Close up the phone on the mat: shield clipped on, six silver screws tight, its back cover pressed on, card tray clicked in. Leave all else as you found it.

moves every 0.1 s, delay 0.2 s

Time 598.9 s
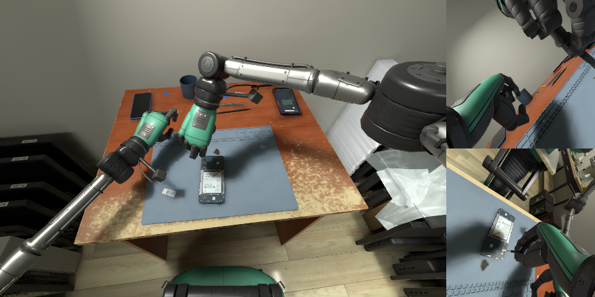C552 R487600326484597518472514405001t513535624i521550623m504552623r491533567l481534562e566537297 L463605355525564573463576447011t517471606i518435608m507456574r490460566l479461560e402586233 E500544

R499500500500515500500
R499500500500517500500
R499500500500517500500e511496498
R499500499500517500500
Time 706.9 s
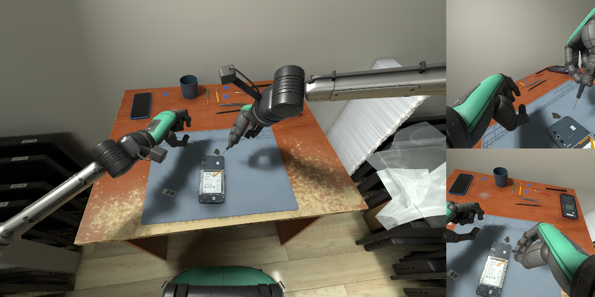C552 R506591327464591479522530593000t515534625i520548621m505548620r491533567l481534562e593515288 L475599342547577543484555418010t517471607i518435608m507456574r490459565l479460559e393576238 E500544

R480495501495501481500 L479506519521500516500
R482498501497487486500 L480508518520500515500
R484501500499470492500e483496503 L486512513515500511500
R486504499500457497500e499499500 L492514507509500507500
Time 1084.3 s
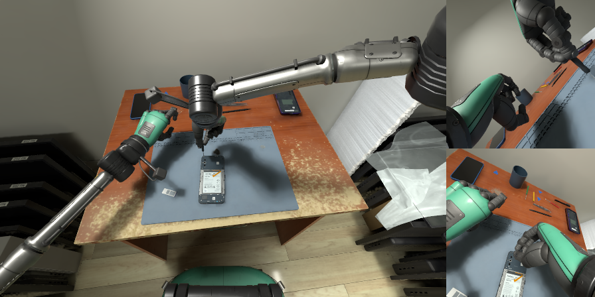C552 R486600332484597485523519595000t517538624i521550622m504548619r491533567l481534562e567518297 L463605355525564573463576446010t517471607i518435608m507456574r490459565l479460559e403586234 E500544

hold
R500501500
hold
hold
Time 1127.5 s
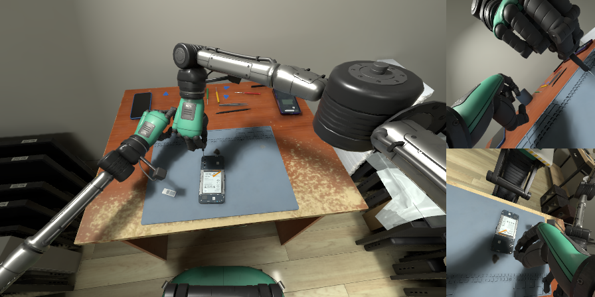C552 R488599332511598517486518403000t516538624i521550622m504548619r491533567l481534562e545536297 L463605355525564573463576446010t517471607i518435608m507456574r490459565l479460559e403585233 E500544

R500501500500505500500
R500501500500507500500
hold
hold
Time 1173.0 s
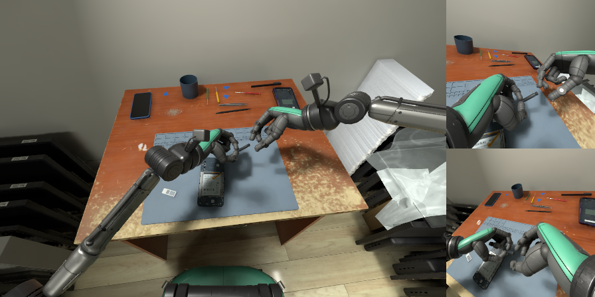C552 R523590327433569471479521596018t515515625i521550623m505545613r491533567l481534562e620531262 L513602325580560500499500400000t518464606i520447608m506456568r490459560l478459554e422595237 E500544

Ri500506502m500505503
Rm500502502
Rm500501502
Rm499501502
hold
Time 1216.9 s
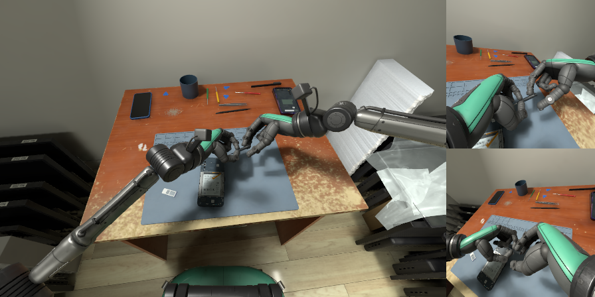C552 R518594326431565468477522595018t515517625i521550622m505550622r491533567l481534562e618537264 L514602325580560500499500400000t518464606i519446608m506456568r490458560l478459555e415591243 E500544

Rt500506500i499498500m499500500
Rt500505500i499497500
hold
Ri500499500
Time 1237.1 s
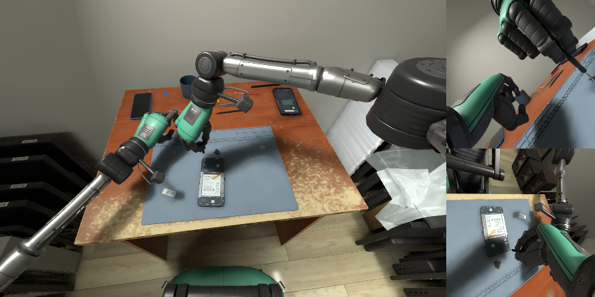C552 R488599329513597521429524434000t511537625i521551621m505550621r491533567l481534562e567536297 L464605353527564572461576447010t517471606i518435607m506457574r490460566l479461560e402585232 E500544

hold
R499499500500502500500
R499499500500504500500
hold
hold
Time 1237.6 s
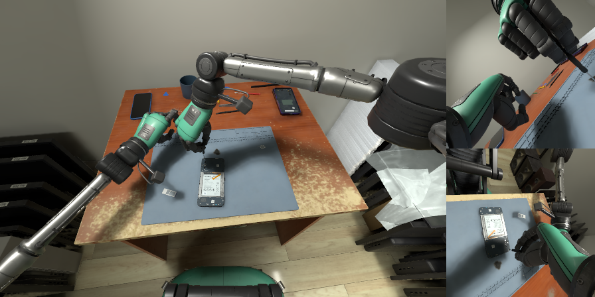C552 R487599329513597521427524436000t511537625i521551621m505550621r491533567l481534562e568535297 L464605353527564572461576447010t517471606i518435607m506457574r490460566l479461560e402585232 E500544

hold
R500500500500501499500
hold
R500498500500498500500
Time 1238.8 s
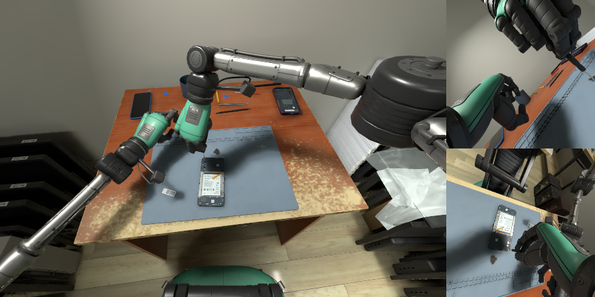C552 R488598330500597525474524406000t511537625i521551621m505550621r491533567l481534562e559536298 L463605353527564572461576447010t517471606i518435607m506457574r490460566l479461560e401585232 E500544

R500501500500497500500
R500502500500505500500
R500501500500507500500
hold
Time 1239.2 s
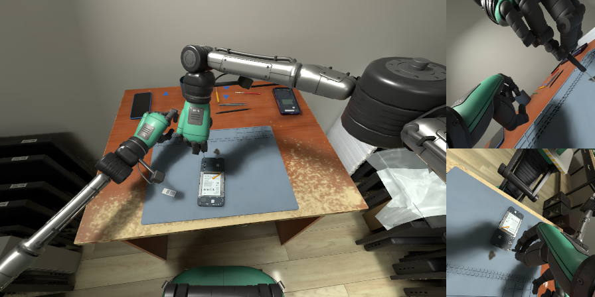C552 R488598330497597525483524404000t511537625i521551621m505550621r491533567l481534562e558536298 L463605353527564572461576447010t517471606i518435607m506457574r490460566l479461560e401585232 E500544

hold
R499500499
hold
hold
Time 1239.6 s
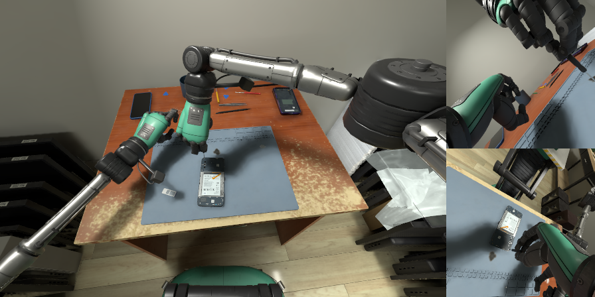C552 R488598330498597525481524405000t511537625i521551621m505550621r491533567l481534562e559536298 L463605353527564572461576447010t517471606i518435607m506457574r490460566l479461560e401585232 E500544

R500500500500502500500
R500500500500504500500e501496500
hold
hold
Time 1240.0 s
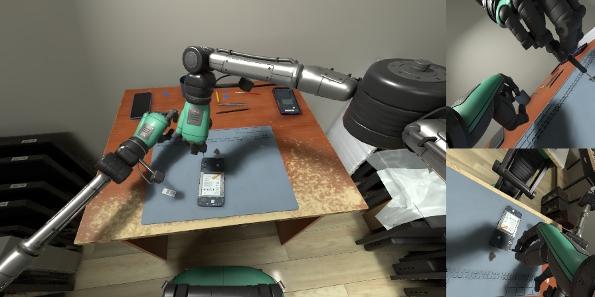C552 R488599330498597525478524405000t511537625i521551621m505550621r491533567l481534562e559536298 L463605353527564572461576447010t517471606i518435607m506457574r490460566l479461560e401585232 E500544

hold
hold
hold
hold
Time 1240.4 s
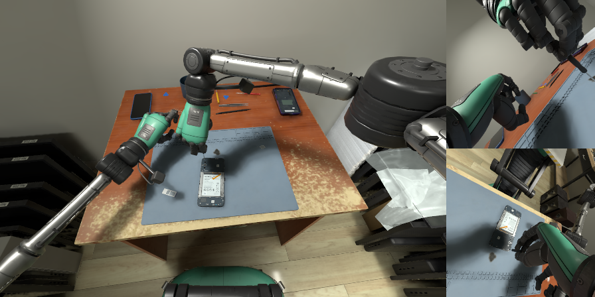C552 R488599330499597525477524406000t511537625i521551621m505550621r491533567l481534562e559536298 L464605353527564572461576447010t517471606i518435607m506457574r490460566l479461560e402585233 E500544

hold
R500500500
hold
R500499499
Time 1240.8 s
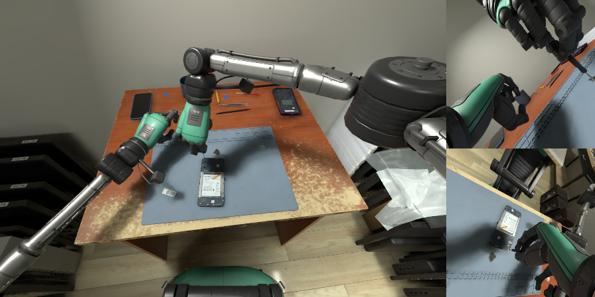C552 R488599330499597525477524406000t511537625i521551621m505550621r491533567l481534562e559536298 L464605353527564572461576447010t517471606i518435607m506457574r490460566l479461560e402585233 E500544

R500498499500501500500
hold
R500500500500503500500
R500500500500504500500
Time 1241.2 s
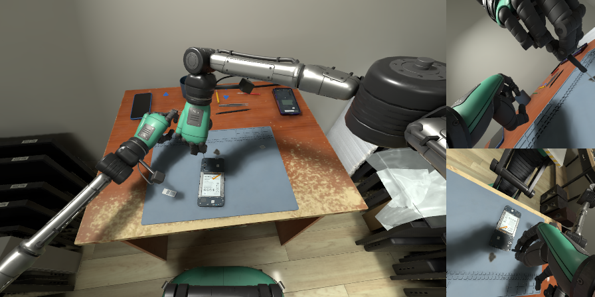C552 R488599330499597525476524406000t511537625i521551621m505550621r491533567l481534562e559536298 L464605353527564572461576447010t517471606i518435607m506457574r490460566l479461560e402585233 E500544

R500500500500504500500
hold
hold
R500500500500502500500
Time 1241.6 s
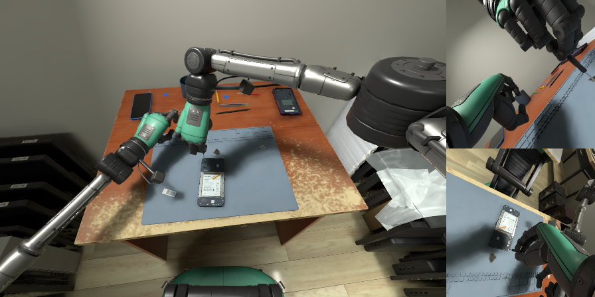C552 R488599330500597525472524407000t511537625i521551621m505550621r491533567l481534562e560536298 L464605353527564572461576447010t517471606i518435607m506457574r490460566l479461560e402585232 E500544

R500500500500503500500
R500500500500503500500
hold
hold
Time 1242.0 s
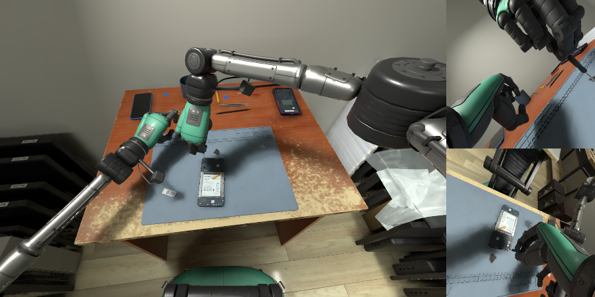C552 R488599330501597525469524408000t511537625i521551621m505550621r491533567l481534562e560536298 L464605353527564572461576447010t517471606i518435607m506457574r490460566l479461560e402585232 E500544

R500500499
hold
hold
R500500500
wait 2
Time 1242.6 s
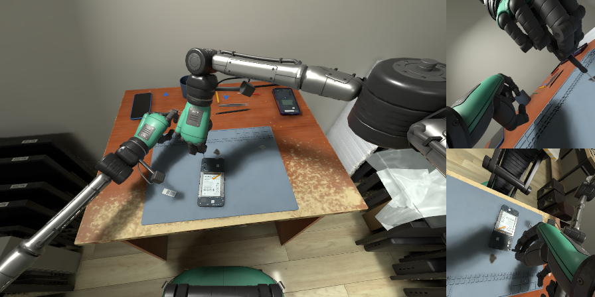C552 R488599330501597525469524408000t511537625i521551621m505550621r491533567l481534562e560536298 L464605353527564572461576447010t517471606i518435607m506457574r490460566l479461560e402585233 E500544

hold
R500499500
R500498500500501500500
R500499500500502500500
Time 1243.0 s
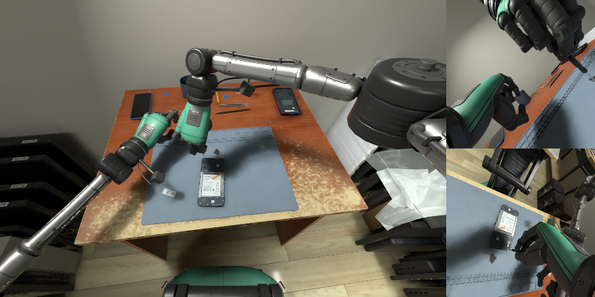C552 R488599330501597525469524408000t511537625i521551621m505550621r491533567l481534562e560536298 L464605353527564572461576447010t517471606i518435607m506457574r490460566l479461560e402585233 E500544

R500500500500503500500
R500500499500504500500
R500500499500503500500
hold
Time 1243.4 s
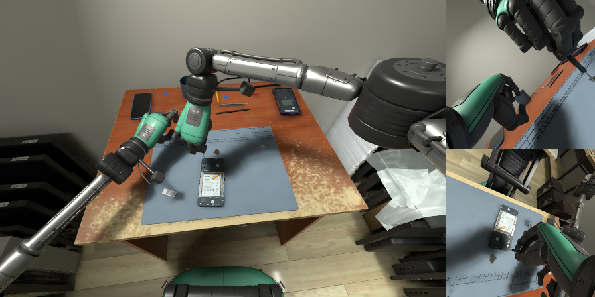C552 R488599330502597525466524409000t511537625i521551621m505550621r491533567l481534562e561536298 L464605353527564572461576447010t517471606i518435607m506457574r490460566l479461560e402585232 E500544

R500500500
hold
hold
R500499500500502500500
R500499500500504500500
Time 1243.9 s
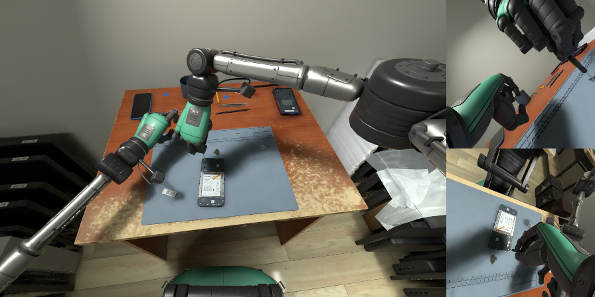C552 R488599330502597525464524410000t511537625i521551621m505550621r491533567l481534562e561536298 L464605353527564572461576447010t517471606i518435607m506457574r490460566l479461560e402585232 E500544

hold
hold
R500500500500502500500
R500500500500504500500
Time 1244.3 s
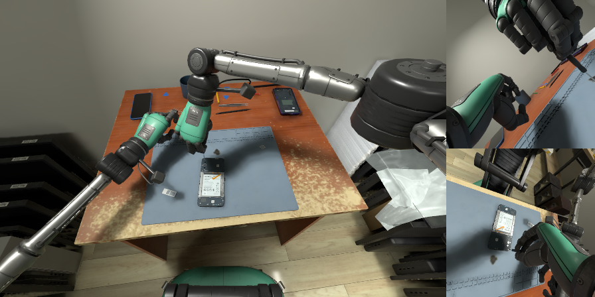C552 R488599330503597525461524411000t511537625i521551621m505550621r491533567l481534562e561536298 L464605353527564572461576447010t517471606i518435607m506457574r490460566l479461560e402585233 E500544

hold
hold
hold
R500500499500502500500
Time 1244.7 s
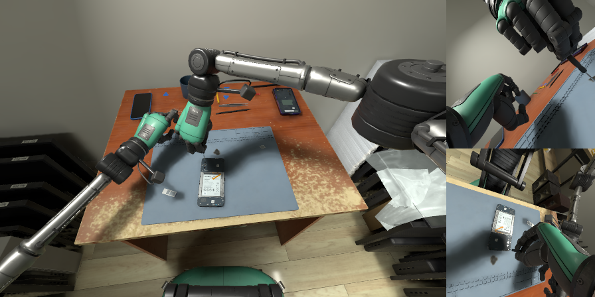C552 R488599330504597525458524413000t511537625i521551621m505550621r491533567l481534562e562536298 L464605353527564572461576447010t517471606i518435607m506457574r490460566l479461560e402585232 E500544

R500500499500504500500
hold
R500499500
hold
hold
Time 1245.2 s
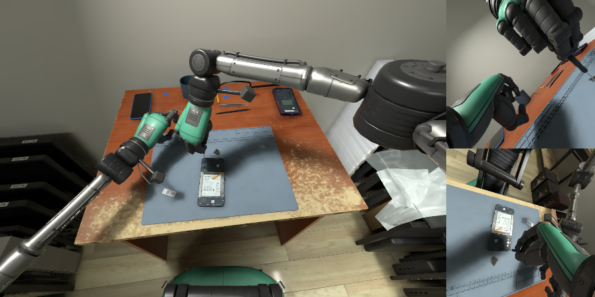C552 R488599330505597525455524414000t511537625i521551621m505550621r491533567l481534562e563536298 L464605353527564572461576447010t517471606i518435607m506457574r490460566l479461560e402585232 E500544

R500500500500502500500
R500500500500503500500
R500500500500503500500
hold
hold
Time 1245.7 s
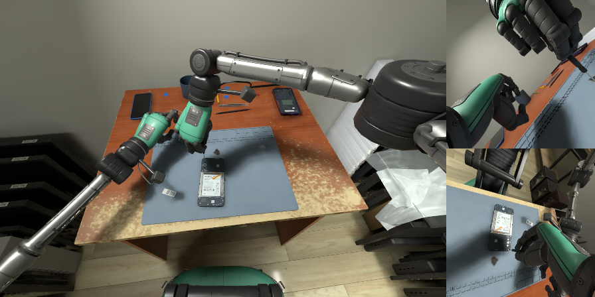C552 R488599330506597525453524415000t511537625i521551621m505550621r491533567l481534562e563536298 L464605353527564572461576447010t517471606i518435607m506457574r490460566l479461560e402585233 E500544

R500499499500502500500
R500499499500504500500
hold
hold
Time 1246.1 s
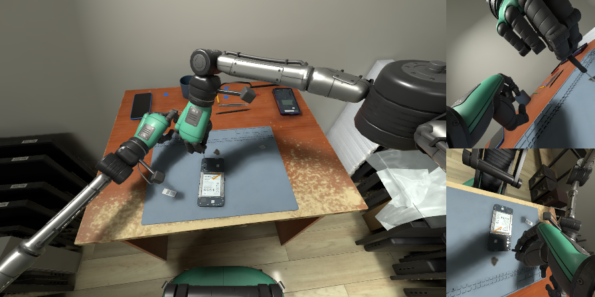C552 R488599329506597524451524416000t511537625i521551621m505550621r491533567l481534562e564536298 L463605353527564572461576447010t517471606i518435607m506457574r490460566l479461560e402585233 E500544

hold
R500500500500502500500
R500500500500503500500
R500500500500503500500
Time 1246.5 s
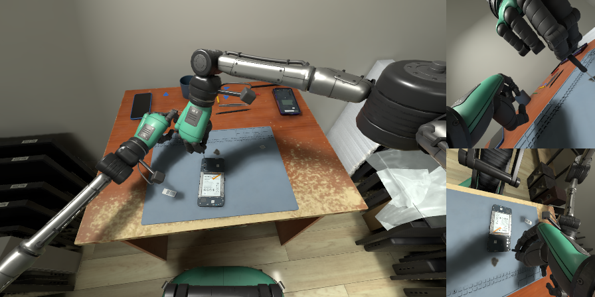C552 R488599330507597524448524418000t511537625i521551621m505550621r491533567l481534562e564536298 L463605353527564572461576447010t517471606i518435607m506457574r490460566l479461560e402585233 E500544

hold
hold
R500500500
hold
hold
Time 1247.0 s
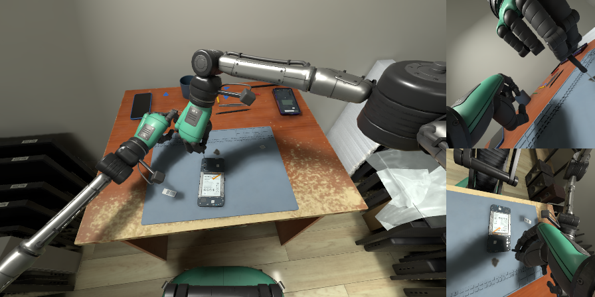C552 R488599330507597524446524419000t511537625i521551621m505550621r491533567l481534562e564537297 L463605353527564572461576447010t517471606i518435607m506457574r490460566l479461560e402585233 E500544

hold
R500499500
R500499499500501500500
R500499499500502500500
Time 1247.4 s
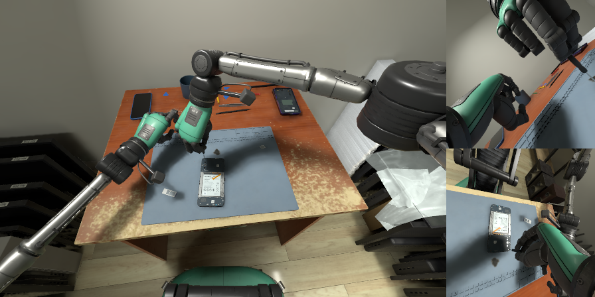C552 R488599330507597524446524419000t511537625i521551621m505550621r491533567l481534562e564537297 L464605353527564572461576447010t517471606i518435607m506457574r490460566l479461560e402585233 E500544

R500499500500503500500
R500500500500504500500
hold
R500500500
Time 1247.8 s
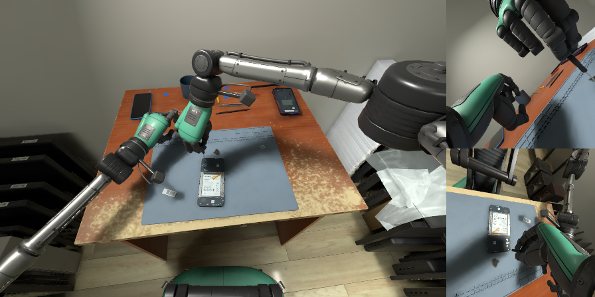C552 R488599330508597524443524421000t511537625i521551621m505550621r491533567l481534562e565537297 L464605353527564572461576447010t517471606i518435607m506457574r490460566l479461560e402585233 E500544

hold
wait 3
R500501500
hold
hold
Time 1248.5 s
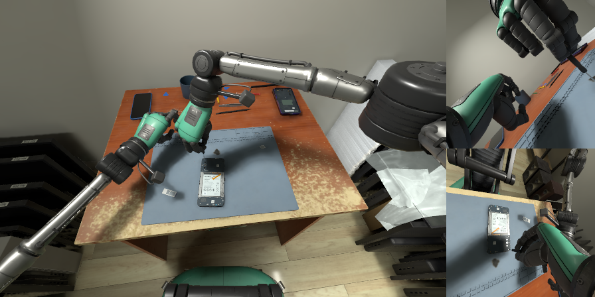C552 R488599330509597524442524422000t511537625i521551621m505550621r491533567l481534562e565537297 L464605353527564572461576447010t517471606i518435607m506457574r490460566l479461560e402585233 E500544

hold
hold
R500499499
R500498499
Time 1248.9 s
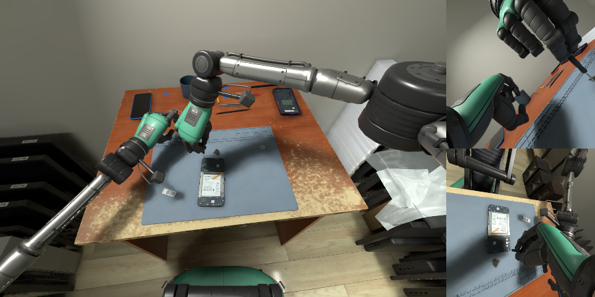C552 R488599330509597524442524422000t511537625i521551621m505550621r491533567l481534562e565537297 L464605353527564572461576447010t517471606i518435607m506457574r490460566l479461560e402585233 E500544

R500498500500501500500e500496501
R500499500500503500500
R500500500500504500500
R500500499500504500500
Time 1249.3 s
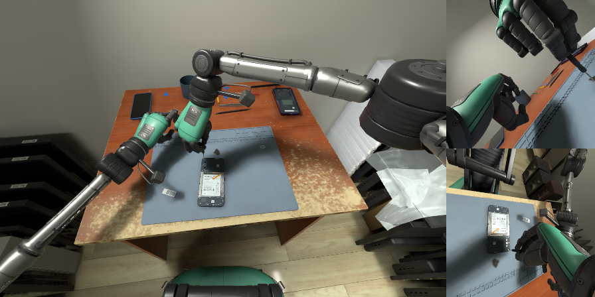C552 R488599329509597523441524423000t511537625i521551621m505550621r491533567l481534562e565536298 L464605353527564572461576447010t517471606i518435607m506457574r490460566l479461560e401585232 E500544

hold
R500500500500501500500
hold
hold
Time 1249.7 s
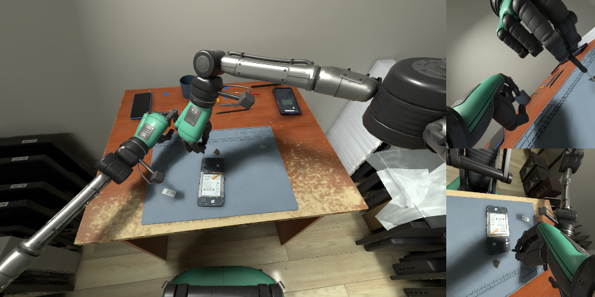C552 R488599329510597523438524425000t511537625i521551621m505550621r491533567l481534562e566536297 L463605353527564572461576447010t517471606i518435607m506457574r490460566l479461560e401585232 E500544

hold
R500499499500502500500
R500499499500504500500
hold
R500500500
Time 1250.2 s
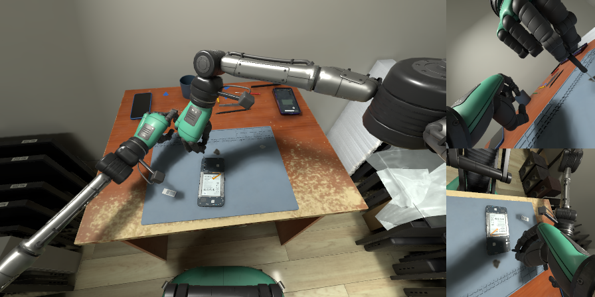C552 R488599329511597523436524427000t511537625i521551621m505550621r491533567l481534562e566536297 L464605353527564572461576447010t517471606i518435607m506457574r490460566l479461560e401585232 E500544

hold
hold
R500500500500502500500
R500500500500504500500
hold
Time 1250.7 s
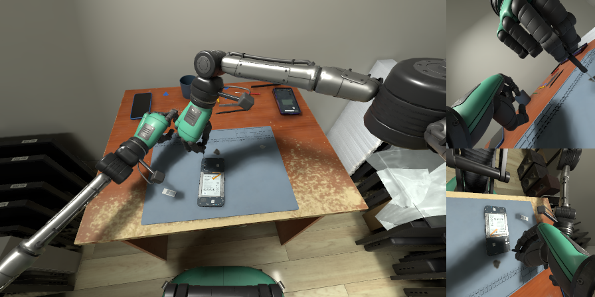C552 R488599329511597523435524428000t511537625i521551621m505550621r491533567l481534562e566536297 L464605353527564572461576447010t517471606i518435607m506457574r490460566l479461560e401585232 E500544

hold
hold
R500499500500502500500
R500499500500504500500
hold
